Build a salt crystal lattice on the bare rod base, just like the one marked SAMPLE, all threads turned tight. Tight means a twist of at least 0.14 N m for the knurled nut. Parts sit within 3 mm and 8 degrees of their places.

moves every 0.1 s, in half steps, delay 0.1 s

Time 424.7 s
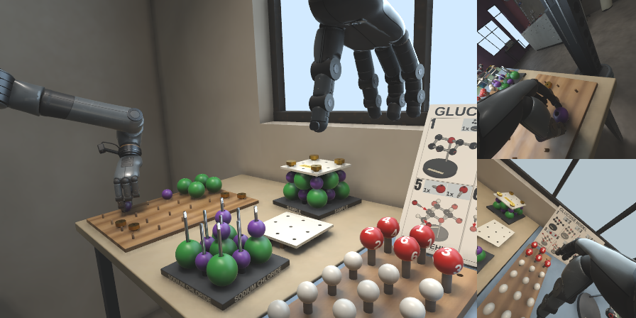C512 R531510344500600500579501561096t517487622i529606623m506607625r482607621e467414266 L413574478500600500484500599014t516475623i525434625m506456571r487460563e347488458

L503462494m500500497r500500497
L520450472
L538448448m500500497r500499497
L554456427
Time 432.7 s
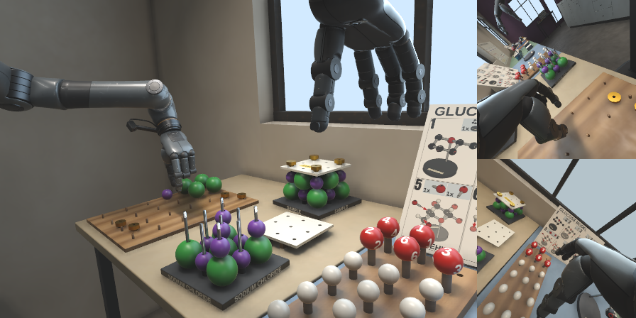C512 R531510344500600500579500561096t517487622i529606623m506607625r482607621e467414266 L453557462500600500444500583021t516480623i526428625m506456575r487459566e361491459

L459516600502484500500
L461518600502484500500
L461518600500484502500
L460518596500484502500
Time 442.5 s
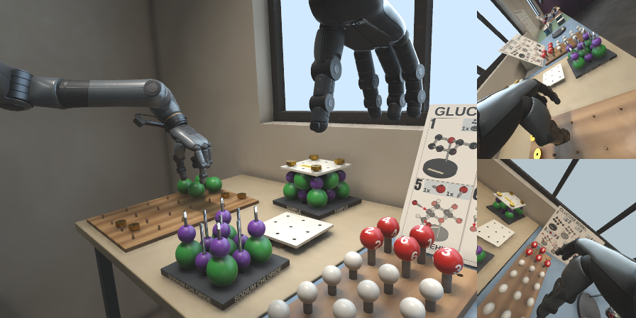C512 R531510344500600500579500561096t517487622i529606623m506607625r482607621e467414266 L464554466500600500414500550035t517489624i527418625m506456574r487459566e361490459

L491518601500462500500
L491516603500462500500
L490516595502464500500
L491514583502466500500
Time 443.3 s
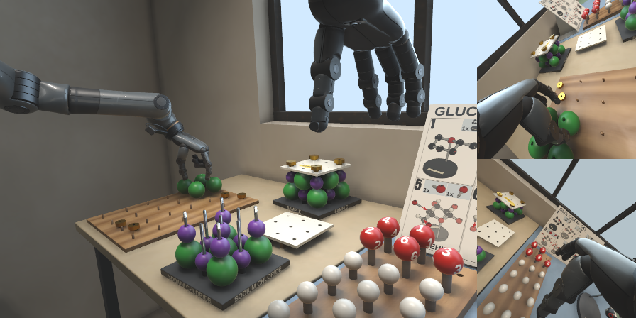C512 R531510344500600500579500561096t517487622i529606623m506607625r482607621e467414266 L461562499500600499401500510035t517489624i527418625m506456574r487459566e364492458

hold
hold
L498516498
L496534498t500496500i500502500e506508495
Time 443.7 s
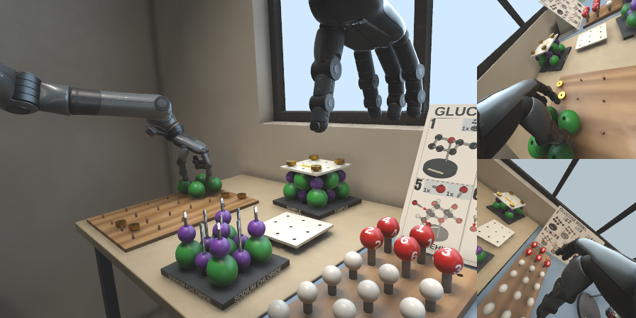C512 R531510344500600500579500561096t517487622i529606623m506607625r482607621e467414266 L461563499500600500401500510035t517489624i527418625m506456574r487459566e365493458

L496544498t500494500i500504500e509512493
L498538500i500505500e511512493
L500524500t500501500i499506500
Lt500501500i500502500
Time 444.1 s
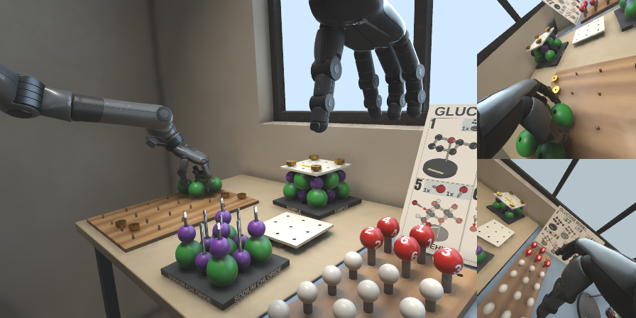C512 R531510344500600500579500561096t517487622i529606623m506607625r482607621e467414266 L460571499500600500401500510030t516486624i526422625m506456574r487459566e367495457

Lt501493500i500506499
Lt501485499i499511498m500500497r500500497
Lt502481498i499515497
Lt502482497m500500497r500500497
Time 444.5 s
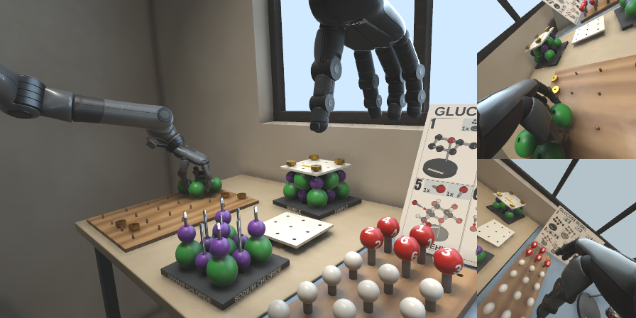C512 R531510344500600500579500561096t517487622i529606623m506607625r482607621e467414266 L460571499500600500401500510029t516486624i526424625m506456573r487459565e367495457

L500500500t502482497i499516497m500500497r500500497
L502482498m500500497r500500497
L503462494m500500497r500500497
L511448469500498498500m500500497r500500497
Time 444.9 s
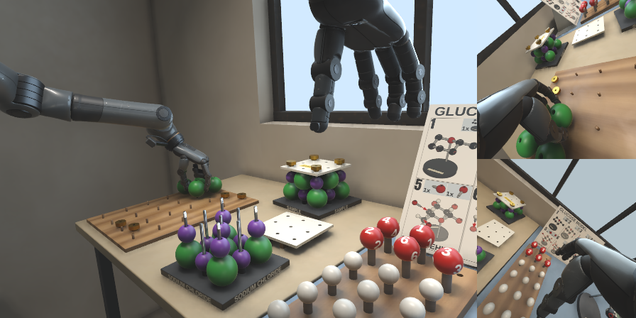C512 R531510344500600500579501561096t517487622i529606623m506607625r482607621e467414266 L460569499499600500401499510028t515485624i526424625m506456569r487459561e366495457

L521444438500496498500
L528454413500494500500t504483497m500500497r500499498
L533464401498494500500
L535472399498494500500
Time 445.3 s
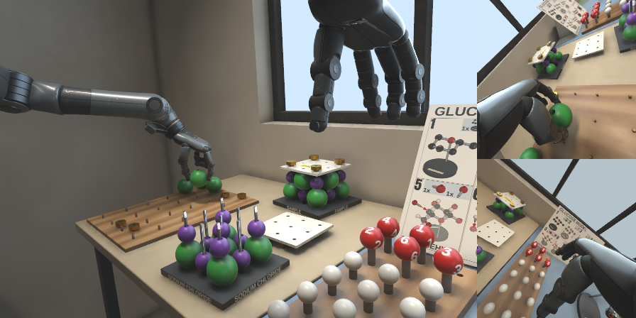C512 R531510344500600500579501561096t517487622i529606623m506607625r482607621e467414266 L465559485500600500400500507028t516485623i526424625m506456566r487459558e360492459

L537472398500494500500m500499498r500499499
L535472397500494500500
L535470397498494500500
L535472399498494500500
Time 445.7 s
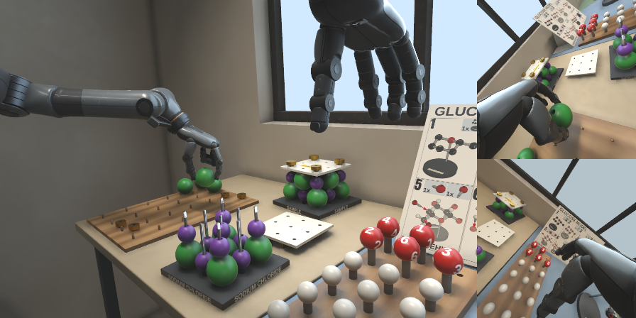C512 R531510344500600499579501561096t517487622i529606623m506607625r482607621e467414266 L473552463500600500400500502029t516485623i526424625m506455563r487458557e360494457

R500500502 L535472397500494500500
R500500502 L535472397500494500500e537520487
R500500498 L537470396500494500500
L537470396500494500500
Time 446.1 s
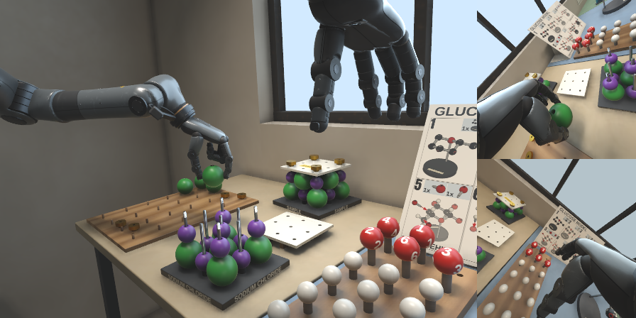C512 R531510344500600499579501561096t517487622i529606623m506607625r482607621e467414266 L481546441500600500400500497029t516485623i526424625m506455563r486458557e366499455

L535470395
L535472399500496500500
L535474399500494500500
L535480400500494500500
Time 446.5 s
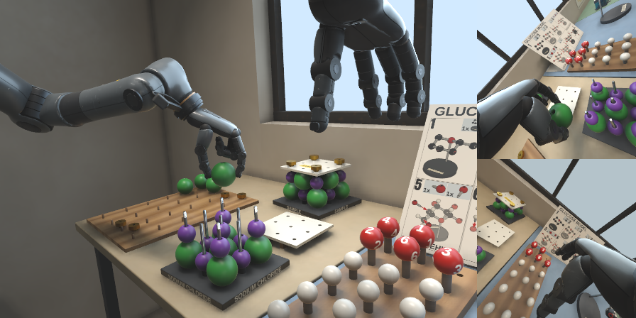C512 R531510344500600500579500561096t517487622i529606623m506607625r482607621e467414265 L488540419500600500400500493029t516485623i526424625m506455563r486458557e378504450

L530494409500494500500
L521516440
L508532473e511510487
L501524494
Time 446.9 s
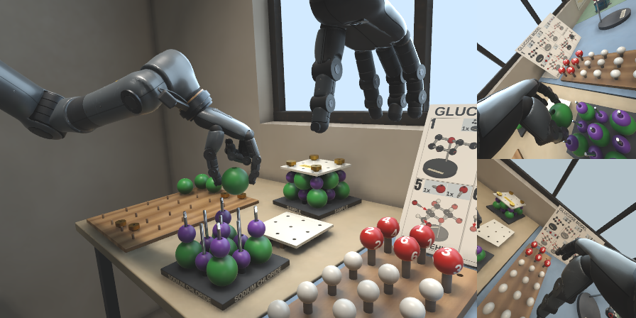C512 R531510343500600500579501561096t517487622i529606623m506607625r482607621e467414265 L494541403500600500401500490029t516485623i526424625m506455563r486458557e390507442

hold
hold
hold
L500500498
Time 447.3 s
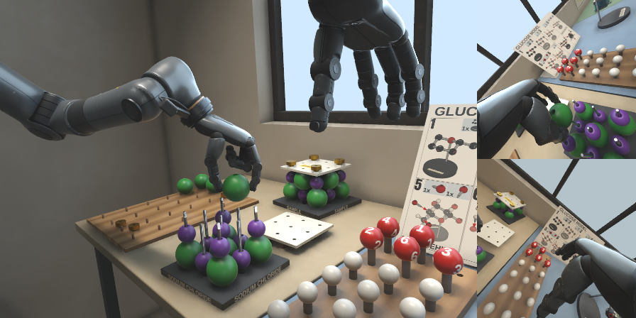C512 R531510344500600499579501561096t517487622i529606623m506607625r482607621e467414266 L494543403500600500401500490029t516485623i526424625m506455563r486458557e390508442

L500504498
L498508500
L498508500500498500500
L500508498
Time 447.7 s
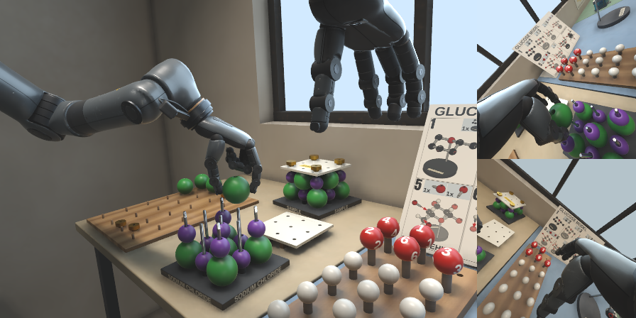C512 R531510344500600500579501561096t517487622i529606623m506607625r482607621e467414266 L494544402500600500401500490029t516485623i526424625m506455563r486458557e390508441

L500508498
L500510500
L500512500
L500512500
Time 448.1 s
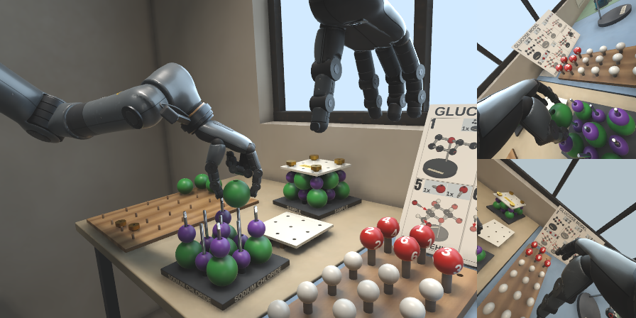C512 R531510344500600500579501561096t517487622i529606623m506607625r482607621e467414266 L494546402500600500401500489029t516485623i526424625m506455563r486458557e390509441

L498512500
L498510500
L500506500
hold
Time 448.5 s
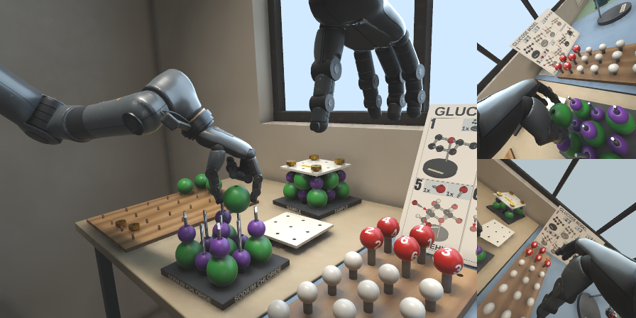C512 R531510344500600500579501561096t517487622i529606623m506607625r482607621e467414266 L494548402500600500401500489029t516485623i526424625m506455563r486458557e389510440

hold
hold
L500522500
L500544500t502487499i499512498
L498552500t501496500i500504500
